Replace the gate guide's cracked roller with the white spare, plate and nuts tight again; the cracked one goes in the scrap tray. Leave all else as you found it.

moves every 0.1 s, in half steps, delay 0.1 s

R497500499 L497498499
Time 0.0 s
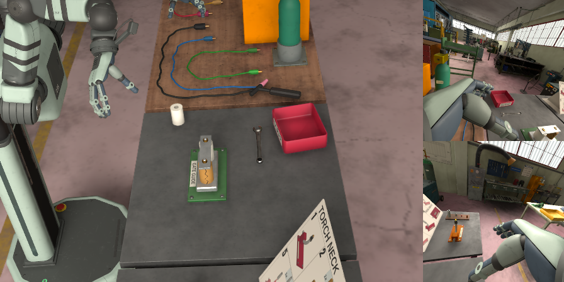C540 R430710538546582467440501420081t513490603i518589604m503590605r489590602e365682611 L463731674513543411401500485080t513510603i518411604m503411605r489410602e376711757

B501501496
B505504484
B511509468
B517513453
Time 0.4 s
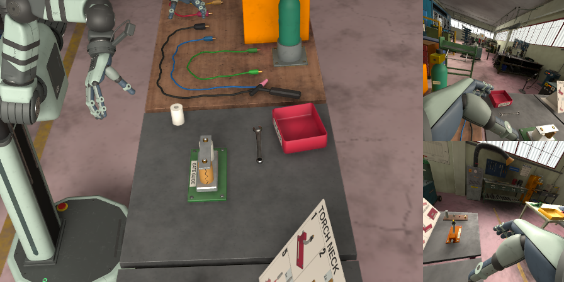C540 R426710535545582465437501423081t513490603i518589604m503590605r489590602e365682611 L465730669509543410400500490080t513510603i518411604m503411605r489410602e382711756

B521515442
B523517434
B525518429
B525519428
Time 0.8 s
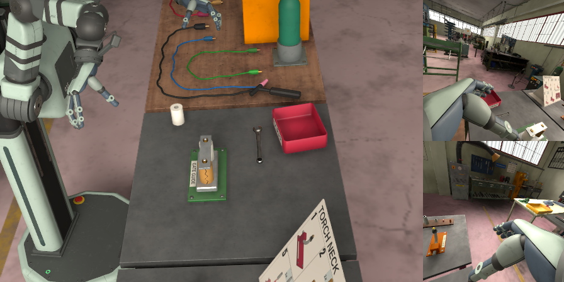C540 R413710526537582457423501436081t513490603i518589604m503590605r489590602e366682612 L476731650492543410400499509080t513510603i518411604m503411605r489410602e411711750

B524517432
B521516439
B517513451
B512509465
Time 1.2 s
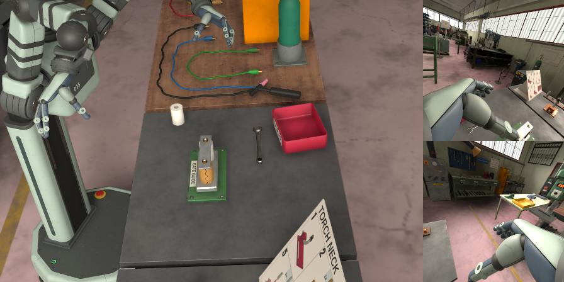C540 R399710518529582451413501451081t513490603i518589604m503590605r489590602e367682612 L483731629475543413404499527080t513510603i518411604m503411605r489410602e436711740

B507505479
hold
hold
hold
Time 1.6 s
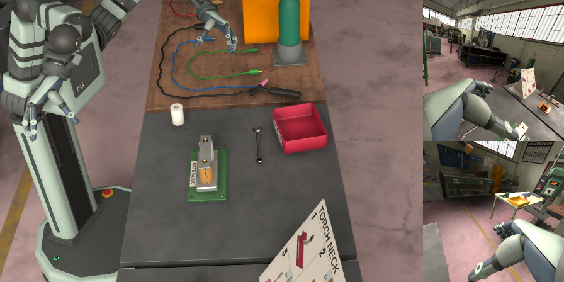C540 R394710517527582450411501454081t513490603i518589604m503590605r489590602e367682612 L483730625472543414405500530080t513510603i518411604m503411605r489410602e441711738

hold
hold
hold
hold
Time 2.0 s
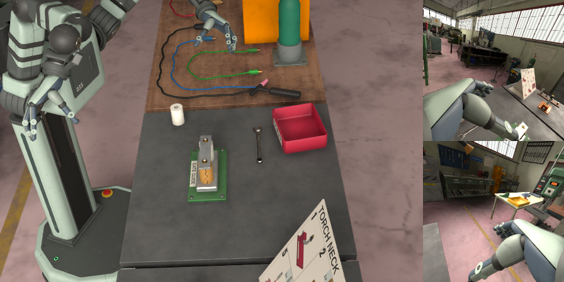C540 R395710517527582450411501454081t513490603i518589604m503590605r489590602e368682612 L483731625472543414405499530080t513510603i518411604m503411605r489410602e441711738

hold
hold
Ri499500500m500496500r500499500
Ri498500500m500476497r500485501
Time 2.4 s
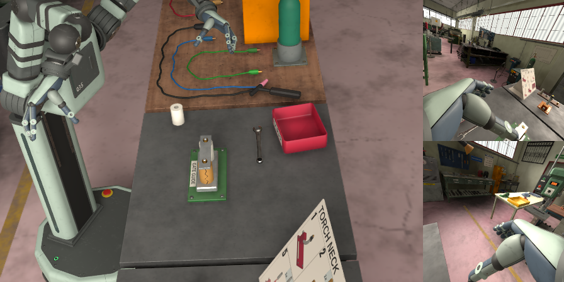C540 R395710517527582450411501454081t513490603i518589604m503589605r489590602e368682612 L483730625472543414405499530080t513510603i518411604m503411605r489410602e441711738

Ri496500500m501455480r501459492
Ri496500500m502454466r502446467
Rm501470461r502460457
Rr502482464
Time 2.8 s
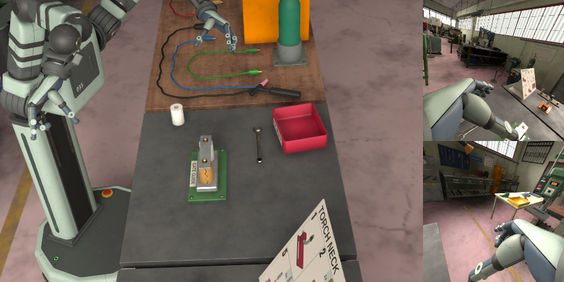C540 R395710517527582450411501454062t513490603i513588604m505539575r491536576e368682612 L483730625472543414405499530080t513510603i518411604m503411605r489410602e441711738

Rr501497483
Rr500499494
Rr500500496
Lr500501500
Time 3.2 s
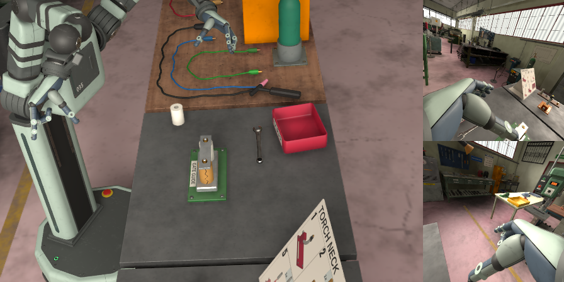C540 R395710517527582450411501454060t513489603i513588604m505537563r492533557e368682612 L483730625472543414405499530080t513510603i518411604m503411605r489410602e441711738

Rr500501498 Li501500500r500515501
Li502500500m501500500r500540492
Rr500500499 Lm502500500r502554468
Lr502541454
hold
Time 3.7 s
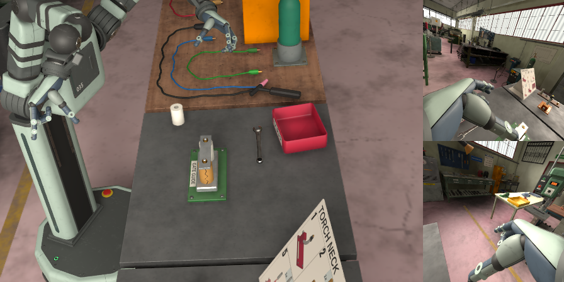C540 R395710517527582450411501454060t513489603i513588604m505537563r492534556e368682612 L483730625472543414405499530080t513510603i519411604m505411605r490458586e441711738

hold
Lr500500494
R498500501t500501500i500498500
R506506501502494503500t500505501i500495501
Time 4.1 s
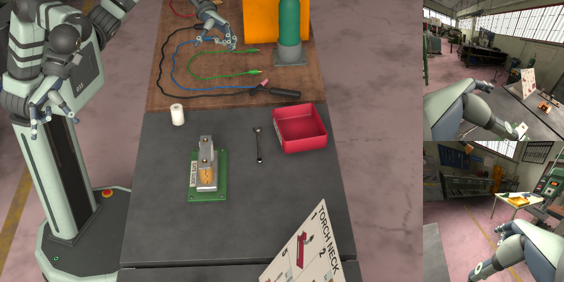C540 R395710517527582450411501454060t513489603i513588604m505537563r492534555e368682612 L483730625472543414405499530080t513511603i520411604m505411605r491467556e441711738

R516514502506488508500t500508501i500492498
R527526501509480511500t500509498i500492493
R534532501512472514500t500511492i500492489
R539536501514468517500t500511488i500493487
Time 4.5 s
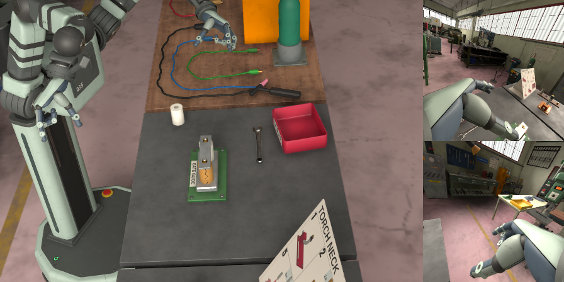C540 R399715518527586457417498444045t513499604i513576602m505537563r492534555e368683610 L483730625472543414405499530080t513511603i520411604m505411605r491467556e441711738

R540536502514468517500t500510488i500492491
R542536506514468517500t500510492i500491495
R540536507513468516500t501510497i501490499
R540536510513468516500t501510499i501495500
